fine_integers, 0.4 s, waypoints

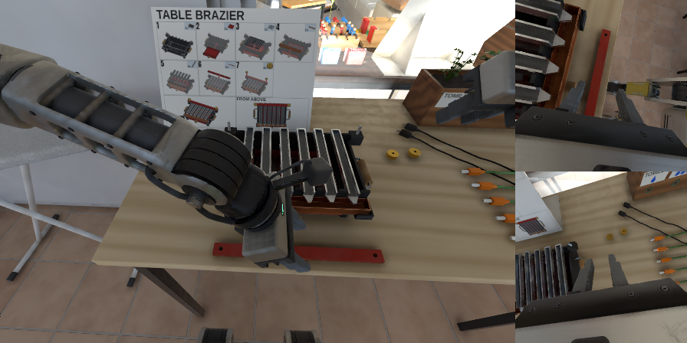R 413 -300 209, 57 -1 -82, -2 -100 0, 28. L 263 -62 67, -1 -53 -85, -100 2 0, 58. Base. Head 1 49. Camera 118 2 407, 66 1 -75, 2 -100 0
41300,-30019,20875,29929,-317,9381,2756,26321,-6184,6682,18820,-19261,5408,5756,0,0,0,216,8527

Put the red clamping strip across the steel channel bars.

41299,-30013,20885,29928,-317,9383,2756,25853,-5989,1658,18826,-19260,5415,6156,1,4,1,202,8520
